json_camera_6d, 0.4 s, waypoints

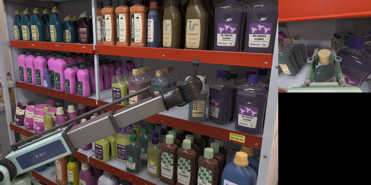R 272 -62 1153, 38 -24 90, 93 9 -36, 31. Base. Camera 1530, 0 -97 -25
{"arm": {"position": [0.272, -0.062, 1.153], "rotation": [-0.001, -0.967, -0.255, 0.926, 0.095, -0.365], "gripper": 0.031}, "base": [0.000, 0.000, 0.000]}

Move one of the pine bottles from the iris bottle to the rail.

{"arm": {"position": [0.272, -0.084, 1.147], "rotation": [0.000, -0.967, -0.254, 0.926, 0.095, -0.365], "gripper": 0.000}, "base": [0.000, 0.000, 0.000]}
